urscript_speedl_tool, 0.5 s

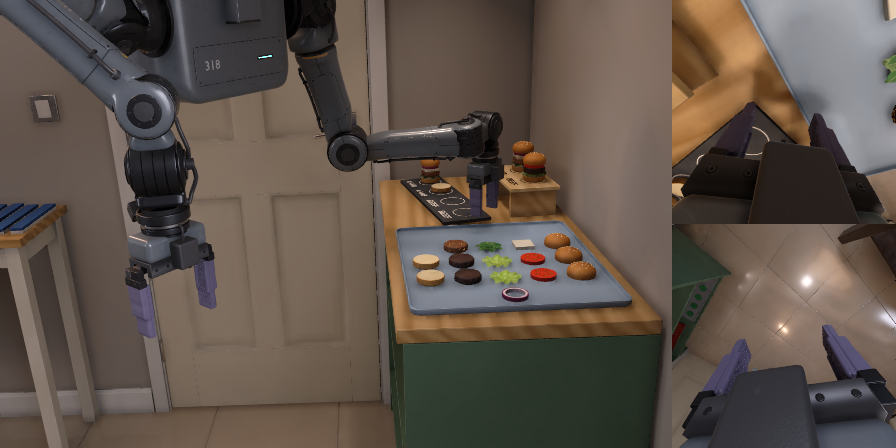R -244 414 865, 0 100 0, -64 0 -77, 94. L 344 548 1662, 0 100 0, -64 1 -77, 70. Base. Camera 1460, -2 33 95, 100 6 0

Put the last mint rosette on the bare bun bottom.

speedl(in_tool([0.000, 0.000, 0.000, 0.00, 0.00, 0.00]), a=5) # right
rq_move(0) # right
speedl(in_tool([0.130, 0.196, 0.015, -0.01, 0.00, 0.05]), a=5) # left
rq_move(65) # left
set_base([0.000, 0.000, 0.000])
